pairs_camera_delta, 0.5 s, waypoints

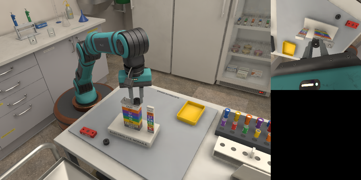R 5 36 728, 6 81 58, -100 7 2, 23. Camera 649, -7 -81 -58

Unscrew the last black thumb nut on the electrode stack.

position x=+0 y=-1 z=+0 rotation rx=+1.3 ry=+16.4 rz=+11.6 grip=+10
